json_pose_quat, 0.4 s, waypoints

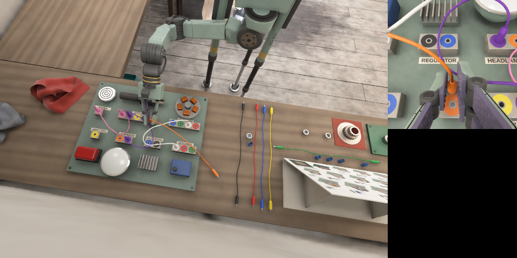R 651 -373 69, 70 -2 -72, -4 -100 0, 11. Base. Camera 932 -192 772, -35 -1 -94, -12 99 4
{"arm": {"position": [0.651, -0.373, 0.069], "rotation": [0.006, 0.926, -0.017, 0.376], "gripper": 0.011}, "base": [0.000, 0.000, 0.000]}

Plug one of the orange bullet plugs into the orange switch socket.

{"arm": {"position": [0.649, -0.374, 0.076], "rotation": [0.007, 0.925, -0.016, 0.379], "gripper": 0.005}}
